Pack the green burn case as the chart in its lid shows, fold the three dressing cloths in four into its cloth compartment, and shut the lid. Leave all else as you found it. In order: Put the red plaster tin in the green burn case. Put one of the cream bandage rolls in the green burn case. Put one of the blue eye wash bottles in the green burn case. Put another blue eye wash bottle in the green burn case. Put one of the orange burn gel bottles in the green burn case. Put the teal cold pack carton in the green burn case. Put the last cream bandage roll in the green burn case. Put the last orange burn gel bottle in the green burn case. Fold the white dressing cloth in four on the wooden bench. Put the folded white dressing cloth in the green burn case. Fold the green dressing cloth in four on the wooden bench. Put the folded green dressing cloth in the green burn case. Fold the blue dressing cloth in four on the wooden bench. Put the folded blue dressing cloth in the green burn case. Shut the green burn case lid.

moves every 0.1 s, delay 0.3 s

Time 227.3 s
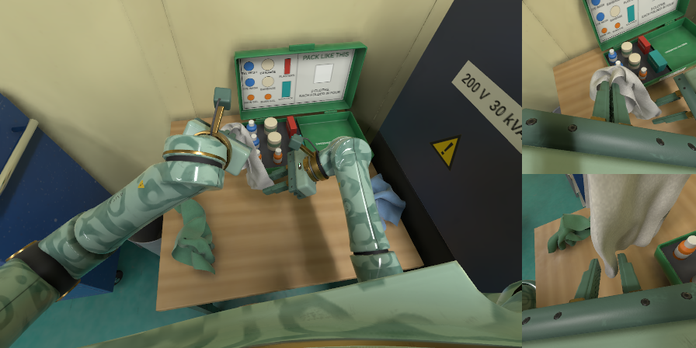C556 R502633329421562503504500600027e554613257 L483594337509561579587534464003e419594269 E489556

R500499499500500500497
hold
R501500500500500500497
hold
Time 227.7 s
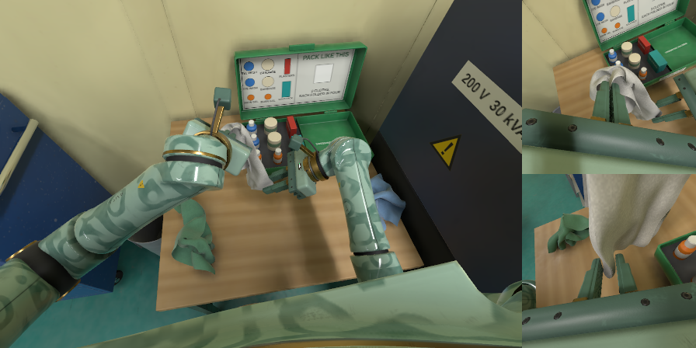C556 R502633329421562503504500600018e554613257 L483594337509561579587534464003e419594269 E489556

R500500500500500500497
hold
R500499500501500500497
hold
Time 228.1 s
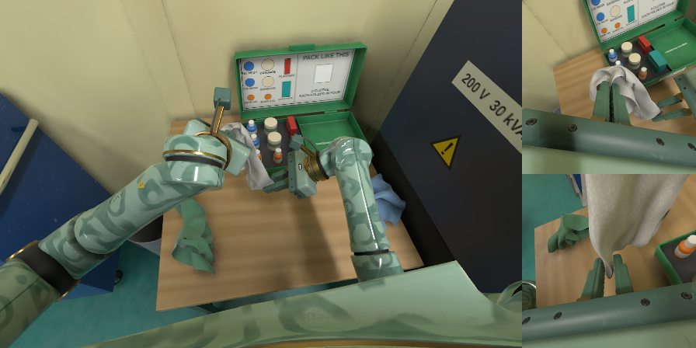C556 R503633329421562503504500600015e555613257 L483594337509561579587534464003e419594269 E489556

R500500499500500500497
hold
hold
R500499500
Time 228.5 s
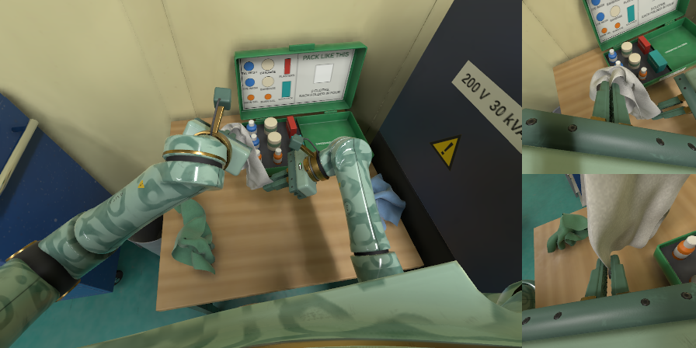C556 R503633329421562503504499600008e555613257 L483594337509561579587534464003e419594269 E489556

hold
hold
hold
hold
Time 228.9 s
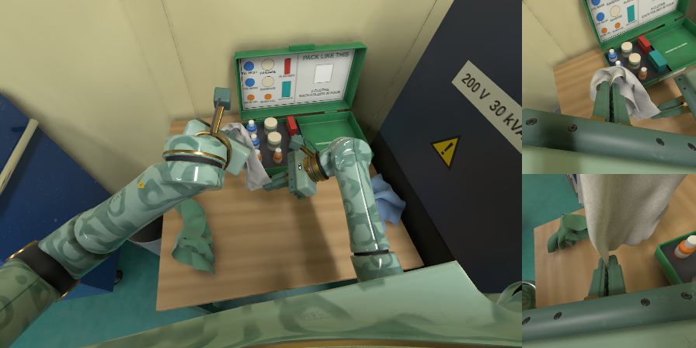C556 R503633329421562503504500600003e555613257 L483594337509561579587534464003e419594269 E489556

hold
R501499500 L500500499500502500500
R503498500501499499500 L499502498500504501500
R506497499 L498504497500506501500
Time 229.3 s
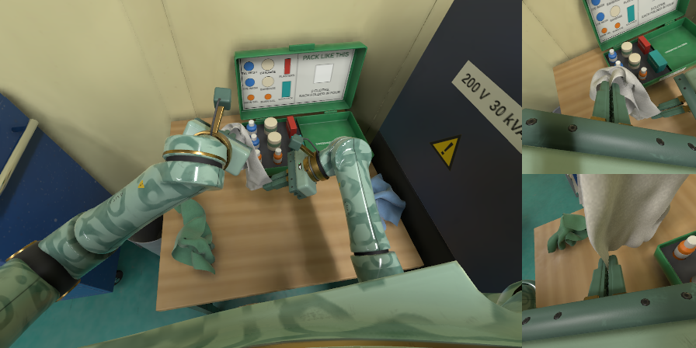C556 R503633329421562503504500600003e555613257 L483594337509561579587534464003e419594269 E489556

R507496499501499499500 L497505496499509501500
R509495499502498499500 L497506494499512501500
R510494500503497498500 L497508493498514501500
R512494499503497498500 L497509493498515501500
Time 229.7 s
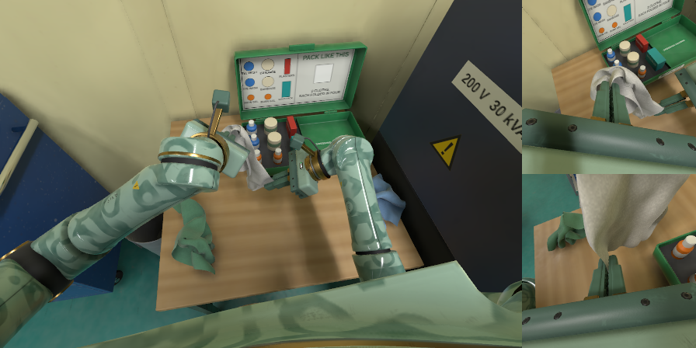C556 R504633329422562503503499600003e556613258 L483595337512561579585535460003e416593268 E489556

R512493499502498498500e508499502 L497508494498515501500
R512494499502498498500 L496508493499515501500
R511494500502498498500 L496508492499514501500
R511493499502498498500 L496508492498514501500
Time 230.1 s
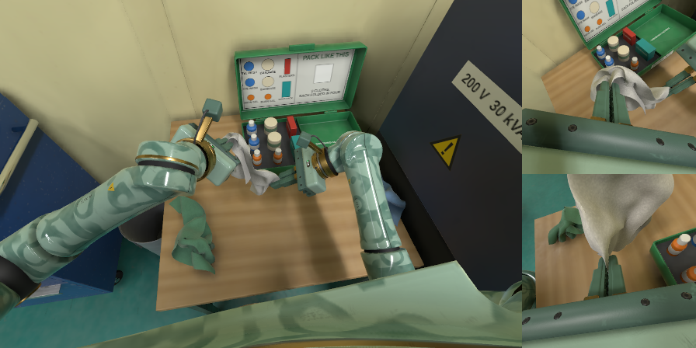C556 R508630329423564503499495600003e560613258 L482599334525563574575535444003e406589266 E489556

R511492499503498498500 L497508493498514501500
R509492499503498498500 L497509493498514501500
R508492499503498498500 L497509493498513501500
R507491499504498497500 L498508493497512501500
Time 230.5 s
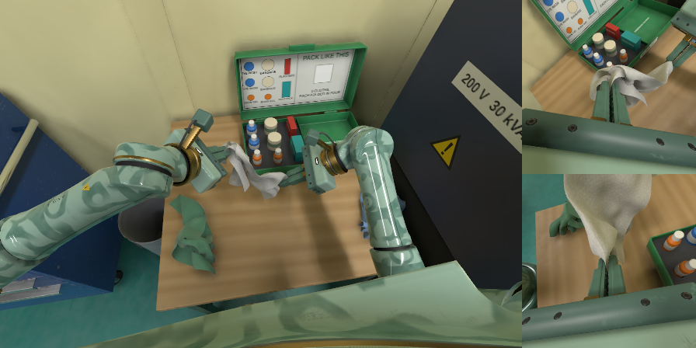C556 R513628329425566502497493600003e564612259 L480602331539565566562535429003e397585263 E489556

R507490499505498497500 L499508493497511502500
R506490498505498498500e504500500 L499509493497511502500
R506490498504499498500e504500500 L499508493497510501500
R506490498504499497500e506499501 L498508493497510501500
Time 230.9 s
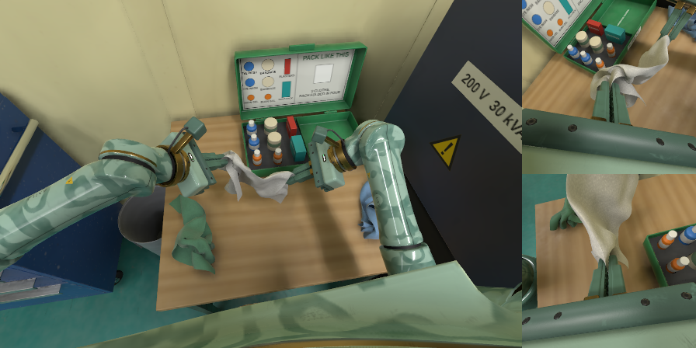C556 R516624329427569504494488599003e568612260 L479606329549567556547534418003e391581261 E489556

R506490499504499497500e508498502 L499508493497510501500
R506490499504498497500e508498502 L499508493497511501500
R506490499504498497500 L498508493497510501500
R506491499504498498500 L498508493497509501500
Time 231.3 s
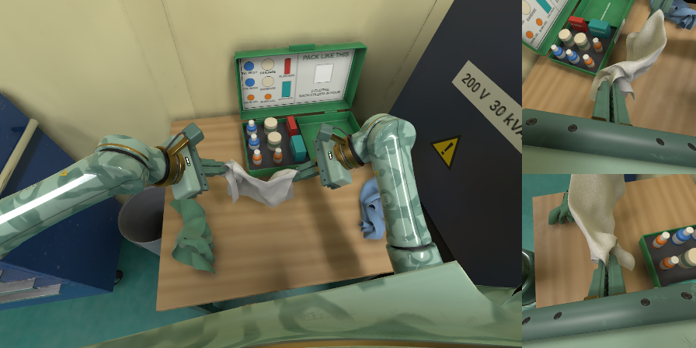C556 R519620328430571507491482598003e570612260 L479610326555570545533531411003e388578261 E489556

R504492499503499499500 L499506494498508501500
R504494499502499499500 L500504496499506501500
R502496499 L500503497499504501500
R501498499501500499500
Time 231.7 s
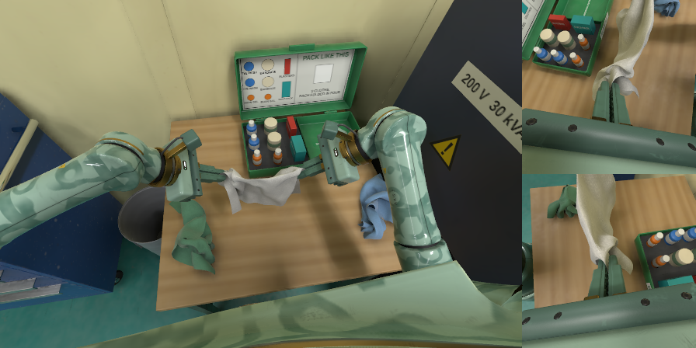C556 R521616328433573509488476596003e574611261 L478613323560573534520528406003e386575262 E489556

hold
hold
hold
hold
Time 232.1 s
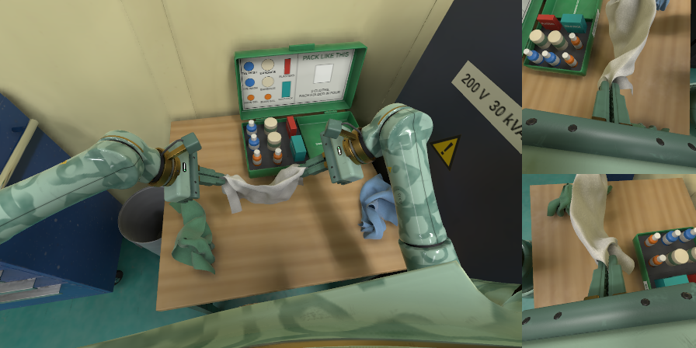C556 R522615327434574511487474596003e575610261 L478615322561574529514526405003e386575262 E489556

hold
hold
hold
hold
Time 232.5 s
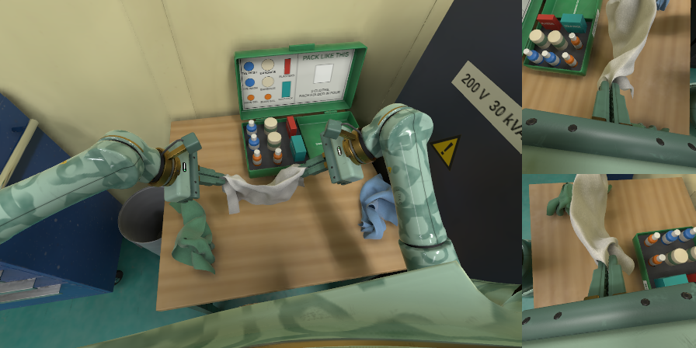C556 R522615327434574511487474596003e575610262 L478615322561574529514526405003e386575262 E489556

hold
hold
hold
hold
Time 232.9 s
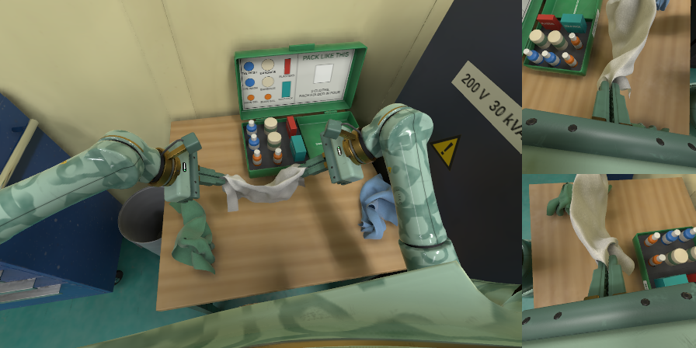C556 R522615327434574511487474596003e575610262 L478615322561574529514526405003e386575262 E489556

hold
hold
hold
hold
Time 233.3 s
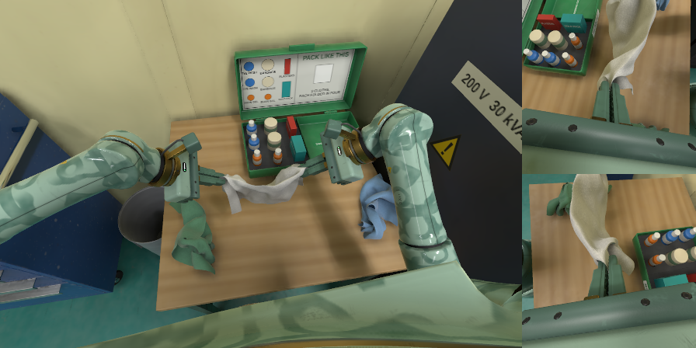C556 R522615327434574511487474596003e575610262 L478615322561574529514526405003e386575262 E489556

hold
hold
hold
hold
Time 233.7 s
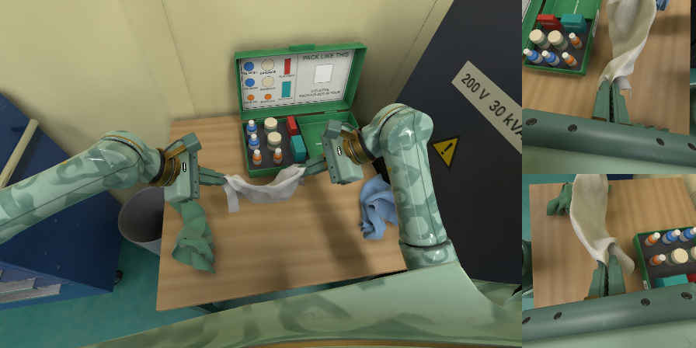C556 R522615327434574511487474596003e575610262 L478615322561574529514526405003e386575262 E489556

hold
hold
hold
hold
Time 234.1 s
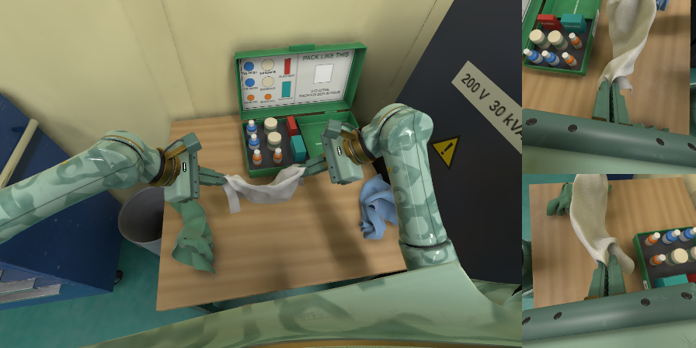C556 R522615327434574511487474596003e575610262 L478615322561574529514526405003e386575262 E489556

R502499500500500499500 L498500499500500502500
R504499501501501497500 L496500499499499504500
R508500501501502494500 L492499499499498506500
R511500501501503491500 L490499499499498508500
R512500501501503490500e509496507 L489499498499498510500
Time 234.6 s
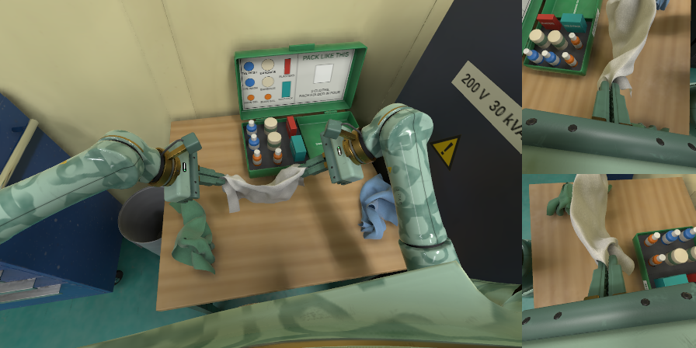C556 R523615327434574511487474596003e576610262 L477615322560574529513527405003e386574262 E489556

R511500501502502490500e508497506 L489500498498498510500
R509499501501502492500e507497505 L491500498499498508500
R506499501501501495500 L494499499499498505500
R504499501
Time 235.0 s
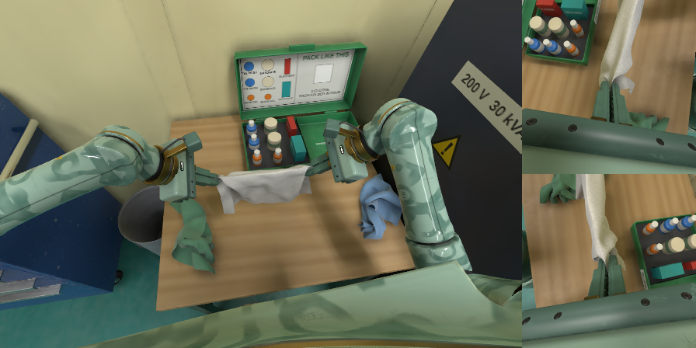C556 R526615328443581514487474596003e579609264 L474615321551581530513527405003e386572264 E489556

R502500500500500499500 L498500499500500501500
hold
hold
L500499500
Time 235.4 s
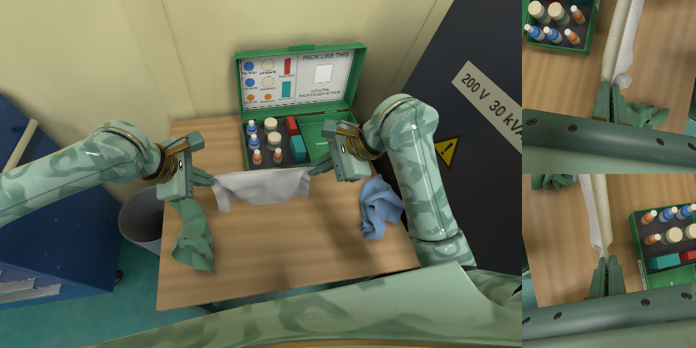C556 R529614328450585516487474596003e581608265 L471615321544585529514526404003e386570266 E489556

hold
R501499500
hold
hold
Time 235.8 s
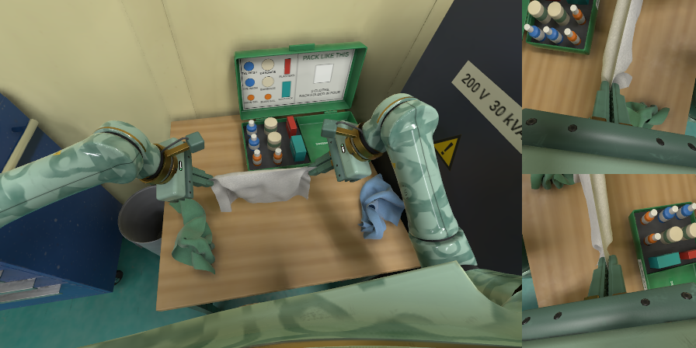C556 R529615328451585516487474596003e581608265 L471615321543585530513527405003e386570266 E489556

hold
hold
hold
hold
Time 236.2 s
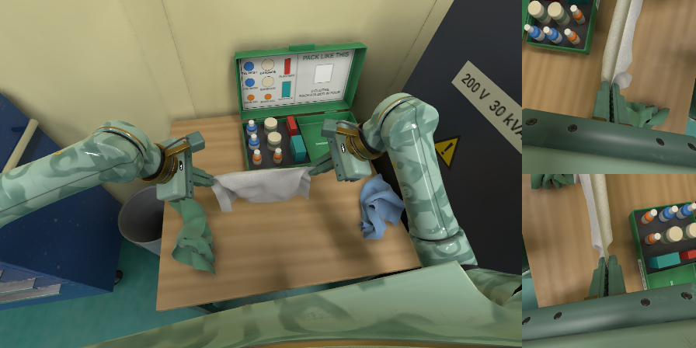C556 R529614328451585516487474596003e581608265 L471615321543585530513526404003e386570266 E489556

hold
hold
hold
hold
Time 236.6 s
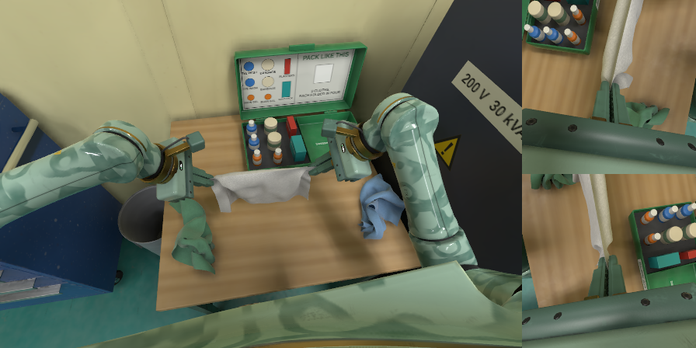C556 R529614328451585516487474596003e581608265 L471615321543585530513526404003e386570266 E489556

R502500500501502499500 L501500502500501501500
R504501500501504499500 L503501506501502501500
R507503500502506497500 L507502511503505502500
R509504500503509496500 L510503516505506503500
R511505501504512495500 L514504520506508503500
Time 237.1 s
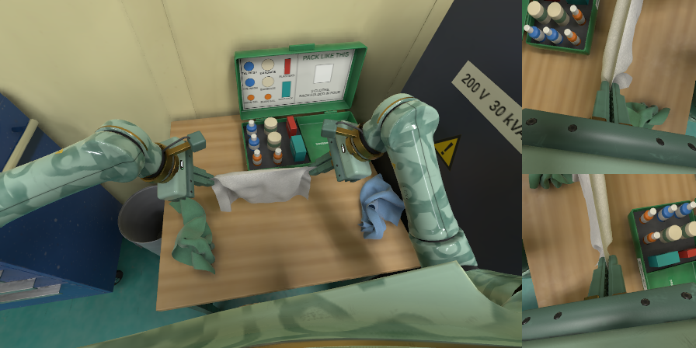C556 R530615328452586518488474596003e581608265 L472615321543585529512527404003e386570266 E489556

R512505501505514494500e490507482 L516505523506509504500
R513505501506514493500e488507481 L516505524506510504500
R513505500505514493500e489506482 L516505524507510504500
R513506500505514493500 L517505524507509504500
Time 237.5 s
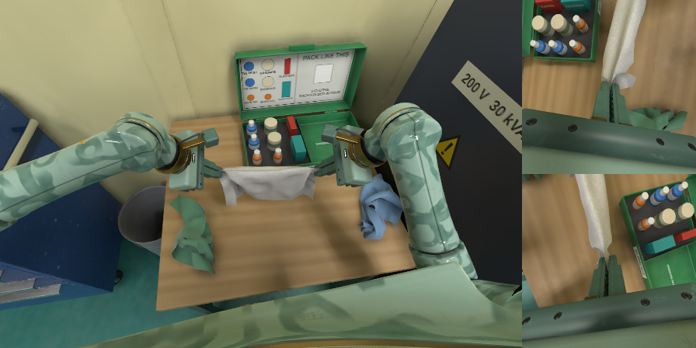C556 R534616329460587528500470595003e580609261 L476617329543585531502533406003e391571271 E489556

R513506500505514493500 L517505524507509504500
R514505500505514493500 L517505524507510504500
R514505500505514494500 L516505523507510504500
R512507499505513494500 L514506520507509503500
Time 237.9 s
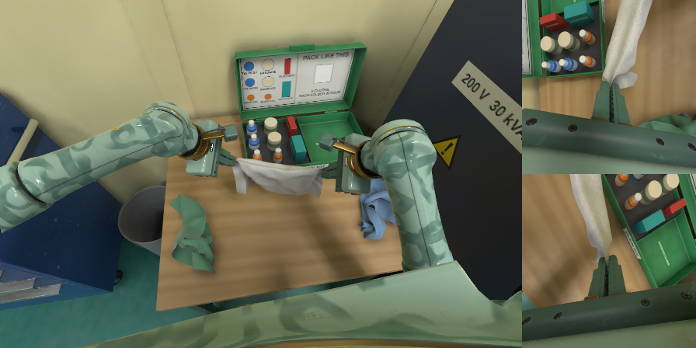C556 R539619329476588541515462591003e576612253 L483619339542585532487541410003e400572278 E489556

R510508498505511495500 L512508517506507503500
R506510495503508496500 L508511510504505502500
R503513493502506497500 L504513503503504502500
R499516490 L499516495
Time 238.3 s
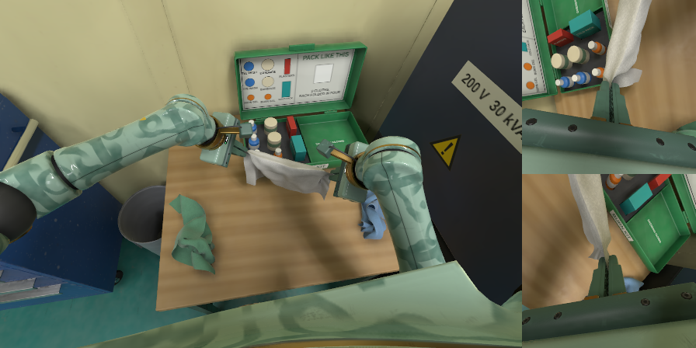C556 R544622329492586550528454584003e575612247 L489622348542584534472548417003e409572283 E489556

R497517488 L496518489
R495517487499500500500 L495518486
R494517486 L494517485
R494516484498500501500 L494516485
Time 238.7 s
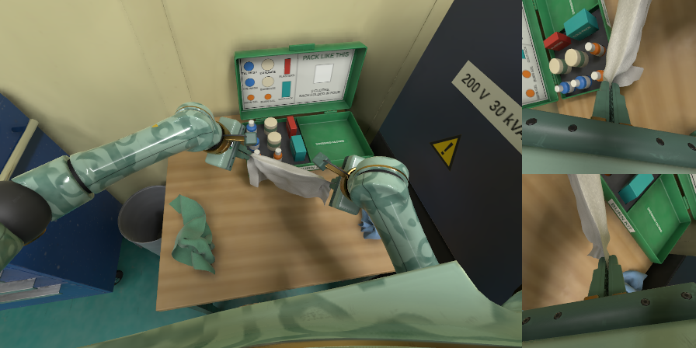C556 R545628326499585553532450580003e577612241 L490628349542584535467550420003e413574283 E489556

R494515483 L493515484
R493515483498500501500 L494514484499500500500
R493515484498500501500 L493515483
R493515484498500501500 L493516484
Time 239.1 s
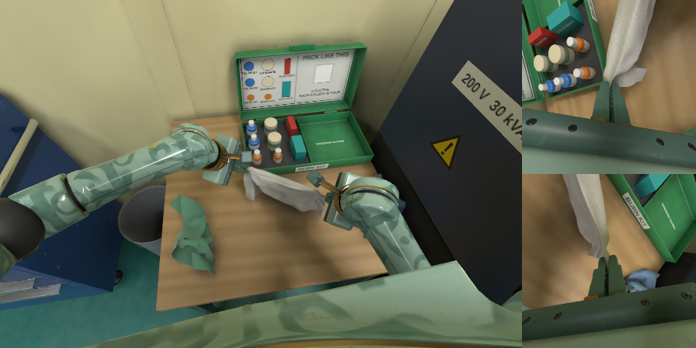C556 R542635319498586551533452581003e580610233 L488636342542584535467550420003e409579277 E489556

R494515483498500501500 L493516483
R494515483498500501500 L494515484
R494515484498500501500 L493515484499500501500
R493515484498500501500 L494515484
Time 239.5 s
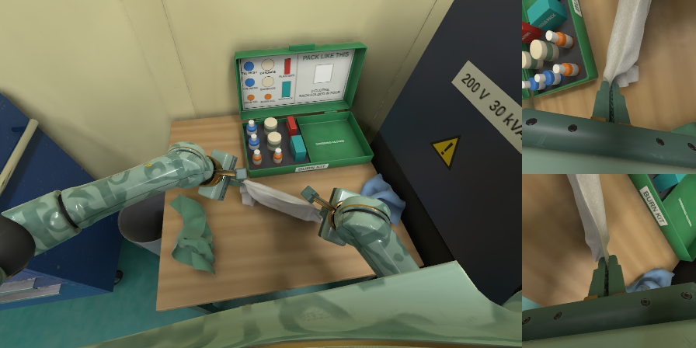C556 R540641313498587549533455583003e581609229 L485641336542584535468549419003e406582274 E489556

R493515483497500501500 L493515484
R493515483 L493515483
R493515483498500501500 L494515483
R494515483498500501500 L493515484
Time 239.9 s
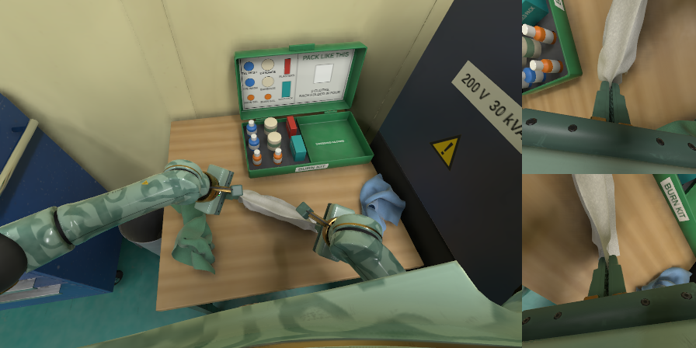C556 R537648306496589546534457584003e582608224 L483648329541585534467548419003e403585269 E489556

R493515484498500501500 L494515484499500500500
R494514485498500501500 L494515484
R494512486 L494513486
R495511487499500501500 L495511487
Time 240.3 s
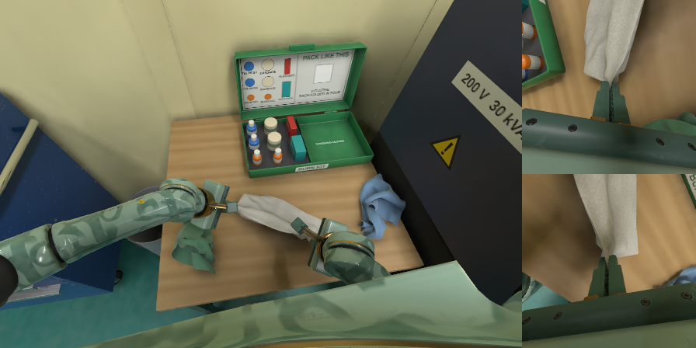C556 R534654299495590544534460585003e582606220 L480654323541585534467548419003e401588264 E489556

R496510488 L495509489500500501500
R496507491499500500500 L496507490
R497505493 L497505493
R498503495 L498503495
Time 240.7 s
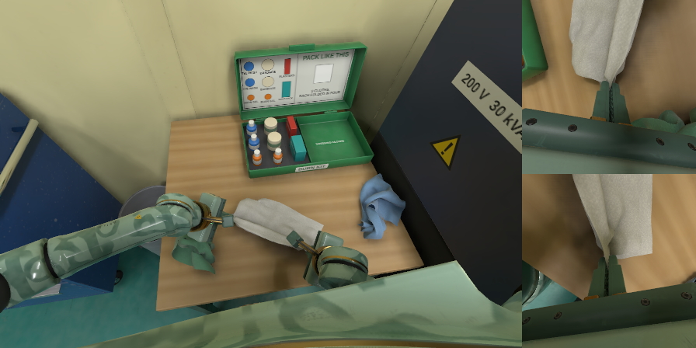C556 R532660293494591542535462586003e583605217 L477660316541585533467547418003e398590258 E489556

R499502497 L499502497
hold
R500500499
hold
